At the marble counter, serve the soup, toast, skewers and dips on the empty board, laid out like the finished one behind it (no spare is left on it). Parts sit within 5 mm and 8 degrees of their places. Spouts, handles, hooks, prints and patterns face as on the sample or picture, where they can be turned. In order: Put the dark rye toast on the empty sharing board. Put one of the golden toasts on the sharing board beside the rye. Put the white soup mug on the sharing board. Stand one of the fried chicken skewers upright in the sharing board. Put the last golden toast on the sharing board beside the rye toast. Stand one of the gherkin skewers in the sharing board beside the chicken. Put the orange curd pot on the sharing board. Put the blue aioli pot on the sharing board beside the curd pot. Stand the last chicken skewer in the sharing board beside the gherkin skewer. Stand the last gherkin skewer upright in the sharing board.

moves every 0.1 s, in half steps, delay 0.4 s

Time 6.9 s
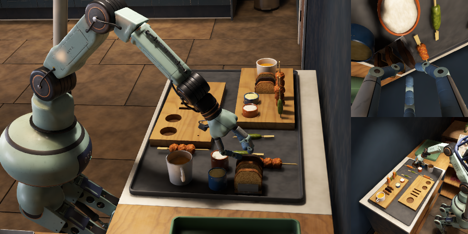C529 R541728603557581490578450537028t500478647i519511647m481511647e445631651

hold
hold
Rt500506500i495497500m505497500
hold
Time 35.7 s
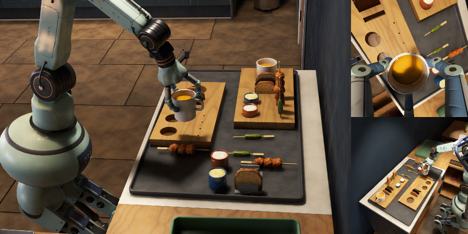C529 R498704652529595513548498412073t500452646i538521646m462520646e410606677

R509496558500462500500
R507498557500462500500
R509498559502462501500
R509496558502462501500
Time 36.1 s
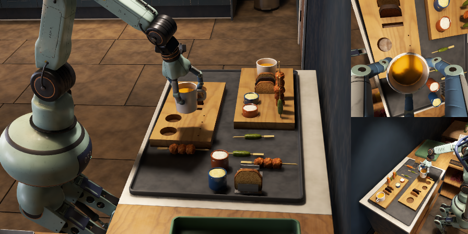C529 R500704666523595521571498430073t500452646i538521646m462520646e411606677

R509496559502462501500
R509498559500462500500
R509498559500462500500
R510496560502462501500
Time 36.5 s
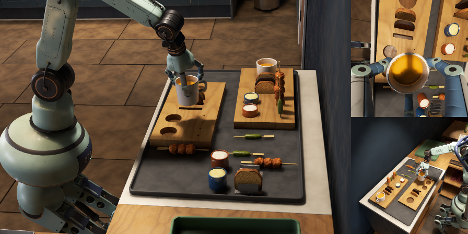C529 R502704680515595526590498457073t500452646i538521646m462520646e415607678

R510498562502462501500
R509498564500464500500
R510498566500464500500
R512498567502462501500
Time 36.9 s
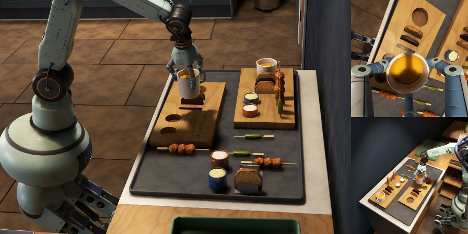C529 R503704692507595529598498481073t500452646i538521646m462520646e420609679

R511500569502462501500
R511500574502462501500
R513502576500462500500
R513510581500462500500
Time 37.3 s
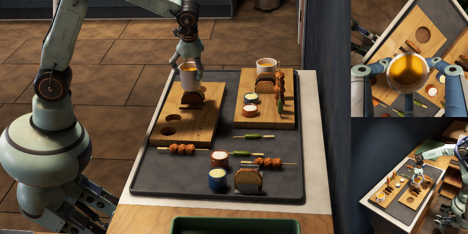C529 R506704709497596529599499514073t500452646i538521646m462520646e427612682

R513518581502464501500
R510534571502468501500
R508550555500472500500
R505556536500476500500
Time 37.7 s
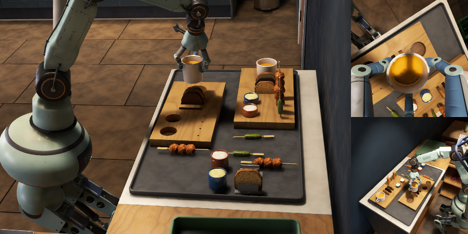C529 R508705724489596527592500538073t500452646i538521646m462520646e436617689

R503552519503482499500
R500542506
R498530499
R500514500500500500500
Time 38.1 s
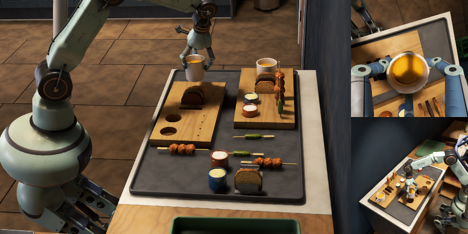C529 R509714738482596523580500559073t500452646i538521646m462520646e445625696

R500502500
hold
hold
hold
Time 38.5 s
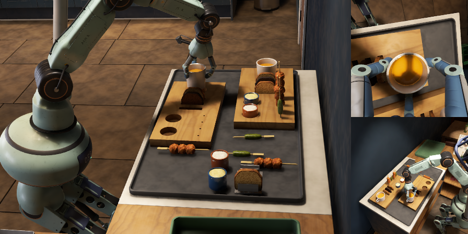C529 R510723740481595523577500564073t500452646i538521646m462520646e447627697

hold
R501504498499500497500
R503510499
R502514501499500497500
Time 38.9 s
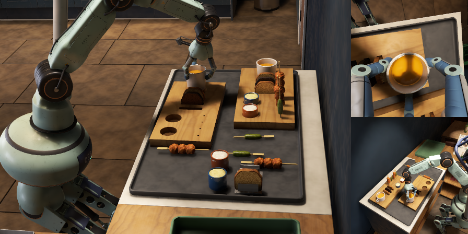C529 R510723740481595523577500564073t500452646i538521646m462520646e447627697

R500518500
R498518499
R500516500
R500514500
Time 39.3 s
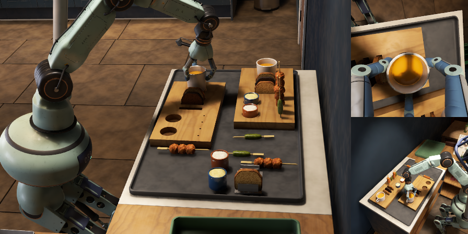C529 R510725740483596523577499564073t500452646i538521646m462520646e448628697

R500512500
R500506500
hold
hold
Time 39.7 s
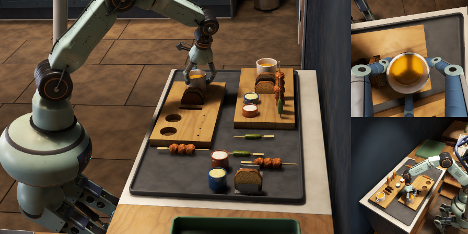C529 R510730740483596522577499564073t500452646i538521646m462520646e449629698

R498502499t500507499i489495498m511495498
Rt500499500i500500501m501500500
R500500500t500498500i502501500m498501500
R500500500t500496500i504502500m497502500
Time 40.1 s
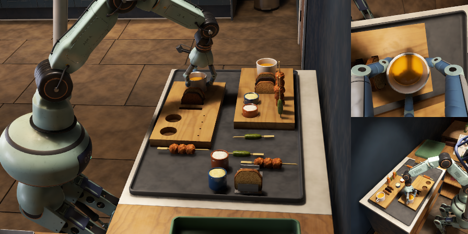C529 R510731740483596522577499564073t500452646i538521646m462520646e449629698

Rt500490500i510506500m489507500
Rt500489500i511507500m487509500
Rt500494500m491507500
Ri504503500
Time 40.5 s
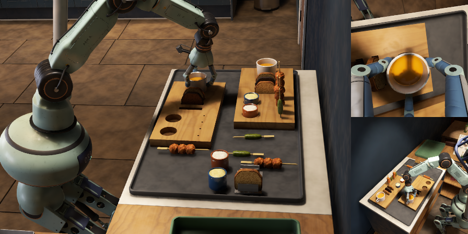C529 R510731740483596522577499564077t500450646i540522647m460521646e449630698

Ri501501500m500501500
hold
hold
hold
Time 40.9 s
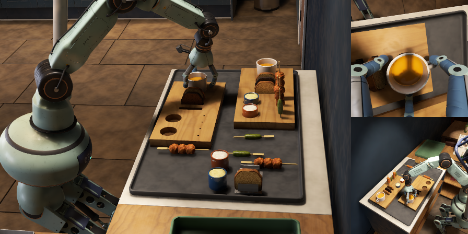C529 R510731740483596522577499564101t500441646i550529647m449529647e449629698

R500474500t500507500i495497500m505497500
R501448496t500513500i490494500m510494500
R507434481500498500500i490494500m510494500
R516436459499496497500i490494500m510494500
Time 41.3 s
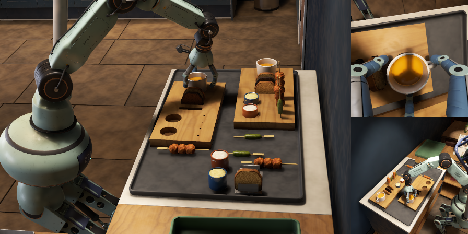C529 R510731740483596522577499564101t500442646i550529647m449529647e449629698

R527458433497494497500t500509500i491495500m509495500
R534482415496490494500t500504500i494497499m506497499
R538498405495488491500t500503500i497498500m503498500
R536506405495486491500t500503500i496497500m505498500
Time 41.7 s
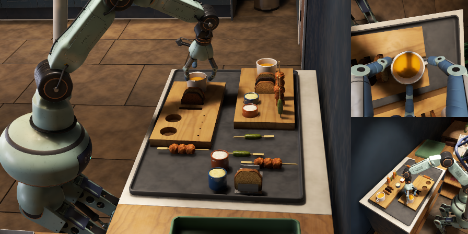C529 R512718735484596522576498565077t500454646i541523647m459523647e446626695

R536510405493484491500t500510498i487493497m513493497
R537510403492484488500t500503500i496498500m504498500
R536510405492484488500t500500501i502501501m498501501
R535510406492482488500
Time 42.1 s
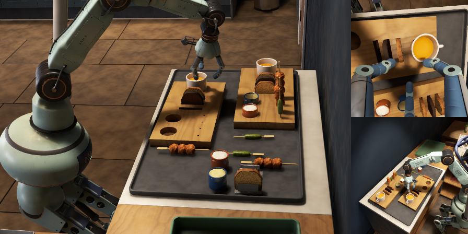C529 R520717715487598517570496571065t500459646i535520646m465520646e447626689

R538510405492482488500
R536510405492482488500t500499500i502501500m498501500
R536512405493482486500
R535510406491482486500
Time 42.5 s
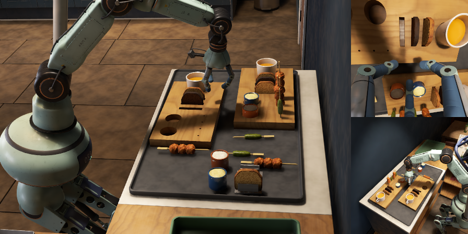C529 R528719693494599511559495580059t500462647i532518647m468519647e450628682

R536510405491480486500
R536510405493480486500
R538510405492482488500
R536510405492484488500
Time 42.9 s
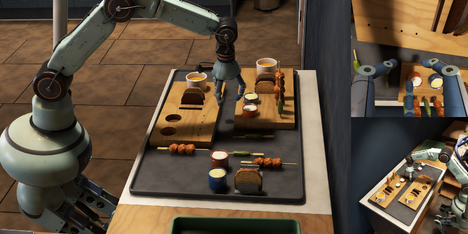C529 R536721672502600505547495588062t500461647i534519647m466520647e453631676

R536510405492484488500
R536510405492484488500
R536512405494486489500
R537514407494488489500
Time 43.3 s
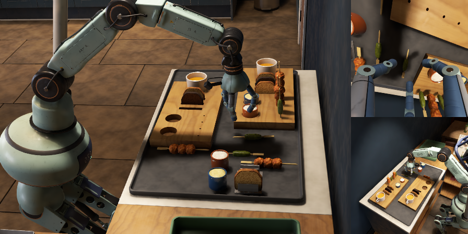C529 R545723651511599500533496594062t500461647i534519647m466520647e456637668

R536518409495488491500
R532522414495490491500
R525530439496494494500
R512534470
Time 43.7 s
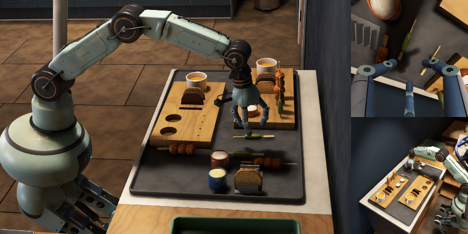C529 R552725632518598497524498597062t500461647i534519647m466520647e461646659

R504524489
hold
hold
hold
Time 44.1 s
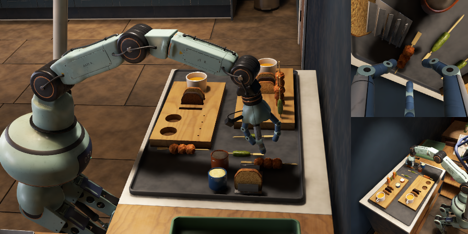C529 R559732616522597496517500599062t500461647i534519647m466520647e465658651

R509486488499500491500
R519474473498498484500
R527466459496498477500
R534468453494500472500
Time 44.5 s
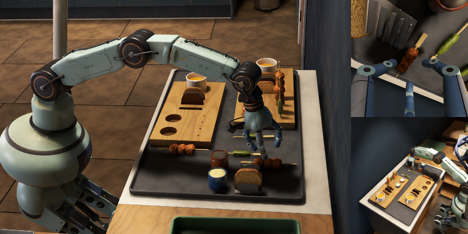C529 R559733615523597496517500598062t500461647i534519647m466520647e465659651

R525490465496500479500
R512516481498500488500
R505518493
R503508499
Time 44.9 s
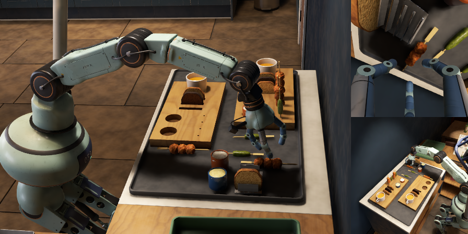C529 R565726607538592493517500599062t500461647i534519647m466520647e463657648

hold
hold
R500512500
R500524500
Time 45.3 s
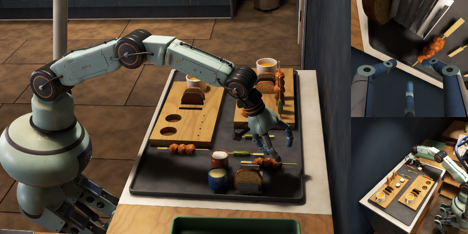C529 R567728605543590492517500599062t500461647i534519647m466520647e463657647

R500528500
R500522500
R500512504
R501504509
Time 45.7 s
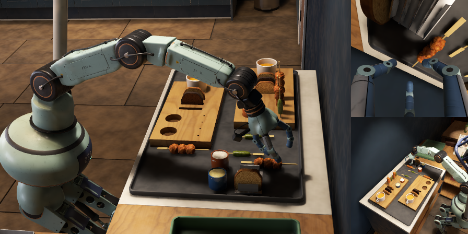C529 R567730605543590492517500599062t500461647i534519647m466520647e463658647

R502500512
R502500512
R501496507i501501500
R501490503
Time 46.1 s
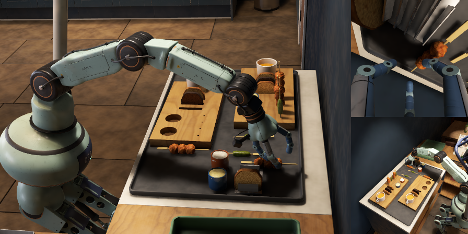C529 R567734606543590492517500599062t500461647i533519647m466520647e464659647

R500488504
R501490507
R502494505
hold
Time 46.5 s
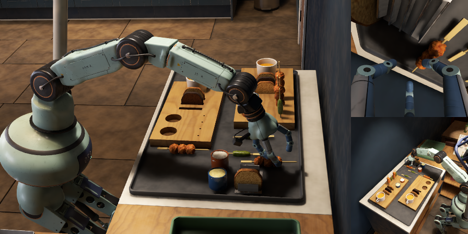C529 R567733607543590492517500599062t500461647i534519647m466520647e463658648

hold
R498500499
hold
R500502500500496500500
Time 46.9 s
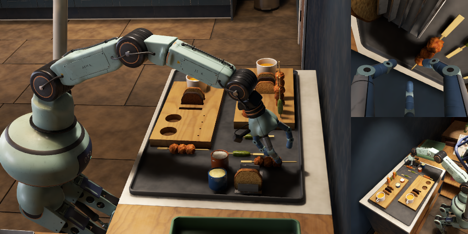C529 R567732608543590492517500599062t500461647i534520647m466520647e463657649

R504508501498490499500
R504512501497490501500
R502512501497494501500
R500510496
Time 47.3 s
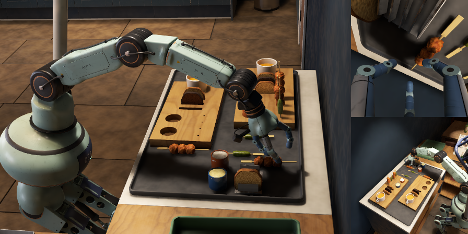C529 R567732608543590493516500599062t500461647i534520647m466520647e463657649

R499504491
R500504485
R499502480
R499502482
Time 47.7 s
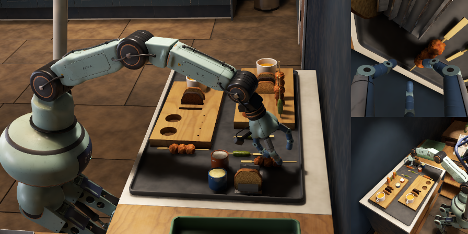C529 R568734608543590494511502599062t500461647i533519646m466520647e464659648

R498502484
R496496488
R497488497
R494488510501500507500
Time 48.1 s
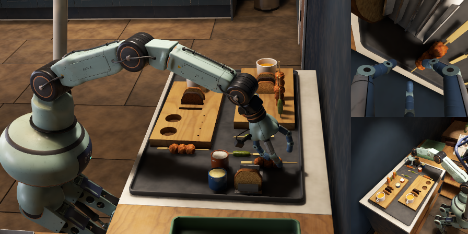C529 R567734605543590494511502599062t500461647i533519646m466520647e464661646

R486496525503500519500
R481504531505500526500
R480506533504500527500
R481506531505500526500
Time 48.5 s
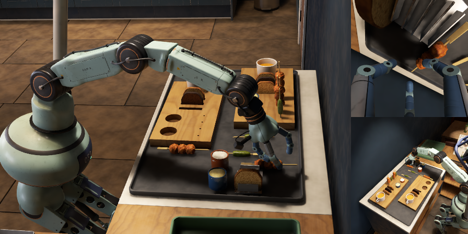C529 R567733603542590494511502599062t500461647i534520646m466520647e464661646

R481504525503500519500
R486504518
R494502510500500504500
hold
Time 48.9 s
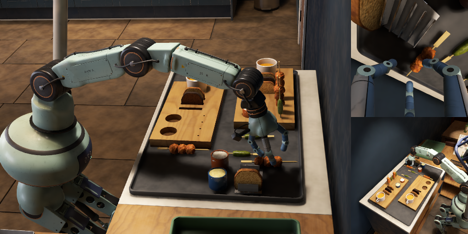C529 R561734611523597497511501599062t500461647i534520646m466520647e468668648

R501502498500500500500
hold
hold
R510490497499500491500
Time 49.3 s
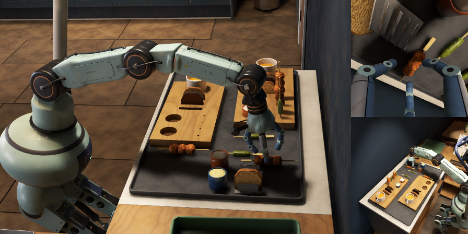C529 R559734614518598497510501599062t500461647i534520646m466520647e468669649

R518482492499498482500
R522478487497498475500
R526478489495500470500
R525480491495500474500
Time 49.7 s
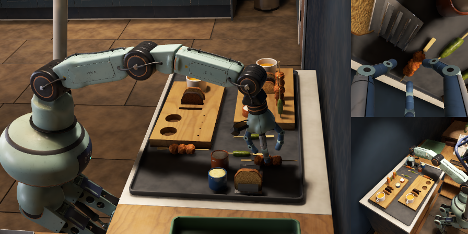C529 R561734613521598497510501599062t500461647i534520646m466520647e467667649

R519486490496500483500
R512496492497500490500
hold
R500498500
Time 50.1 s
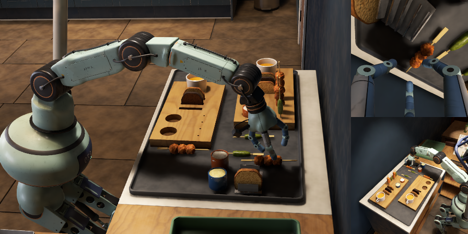C529 R566729611539592495510501600062t500461647i534520646m466520647e464657649

hold
hold
hold
R484506519503500514500
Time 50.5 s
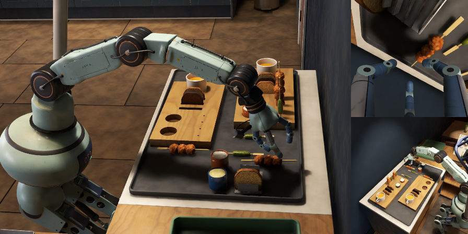C529 R568728610543590494510502599062t500461647i534520646m466520647e463656649

R466514536505500526500
R463518539504500527500
R467520534503500525500
R482512519503500514500
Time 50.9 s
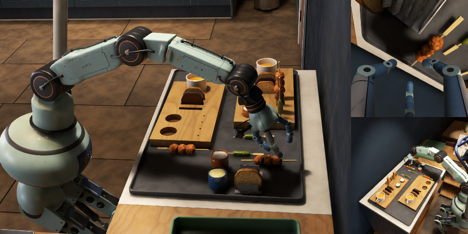C529 R566729611539592495510501600062t500461647i534520646m466520647e463656650

hold
hold
hold
R499510502
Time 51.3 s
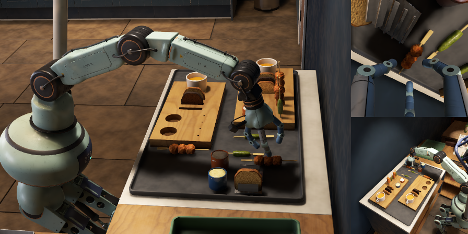C529 R559732618524597497510501600062t500461647i534520646m466520647e465657652

R497520501
R497526501
R500528500
R500530500
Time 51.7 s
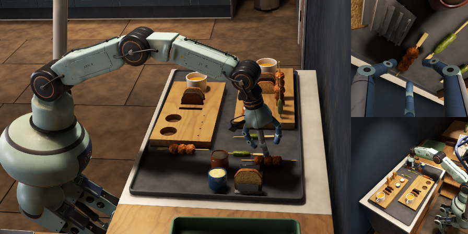C529 R559733618524597497510500600062t500461647i534520646m466520647e465657652

R500530500
R500524500
R500520500
R500512500
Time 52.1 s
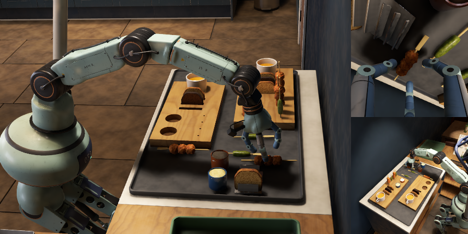C529 R559739618524597497510500600062t500461647i534520646m466520647e466659652

hold
hold
Rt500505500i496498500m505497500
hold
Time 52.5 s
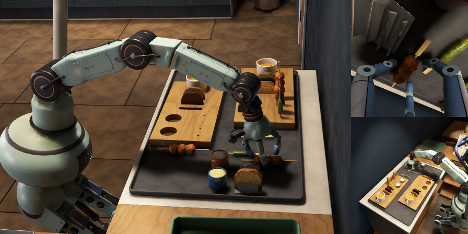C529 R559744618524597497510500600062t500461647i534520646m466520647e466661652

Rt500505500i496498500
Rt500505500i496498500m505497500
Rt500505500i496498500m505497500
Rt500505500i496498500
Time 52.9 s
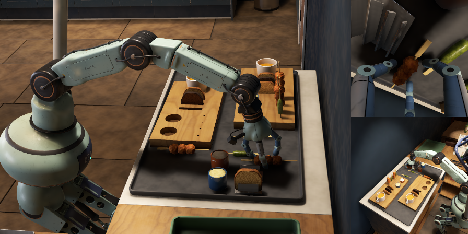C529 R559744618524597497510500600056t500464647i532518646m469518647e466661652

Rt500501500i496497500m500499500
Rt500503499i497498499m503497499
Rt500506498i495496498m506496498
Ri496497498
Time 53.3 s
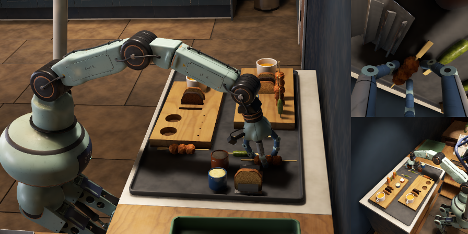C529 R559744618524597497510500600048t500468647i528517647m473516647e466661652

Rt500507498i496496498
hold
Rt500506498m502496499
Ri496495499
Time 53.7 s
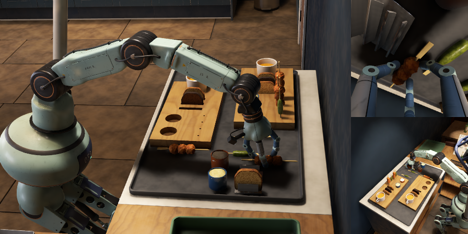C529 R559744618524597497510500600045t500469647i527516646m475515646e466661652

R500502500493500501500
R501500503486500503500
R500500504481500503500
R499500502480500503500
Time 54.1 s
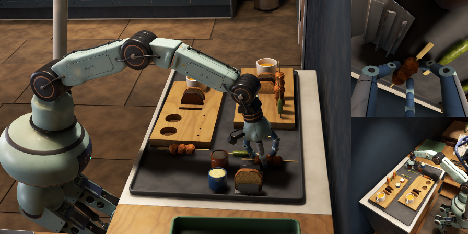C529 R559744618524597497510500600044t500469647i526516646m477515646e466661652

R499500502481500503500
R501500503483500504500
Ri498495498m501496499
R500500500496500500500
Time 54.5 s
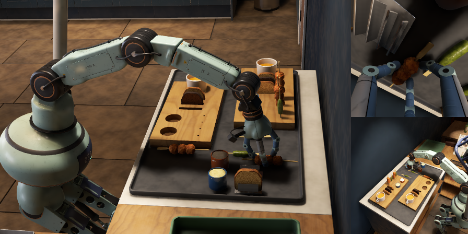C529 R559744619522596485509513599044t500469647i526516646m476515646e466658656

hold
hold
Rt500505499i498496500m500498500
Rt500502500i499499500m500499500
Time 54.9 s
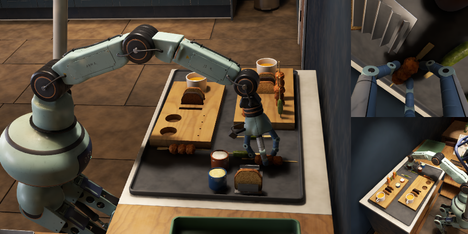C529 R559744619521595477509521597043t500469647i526516646m477514646e467658658

Rt500499500i501501500m499501500
Rt500497500i503502500m497502500
Rt500497500
hold
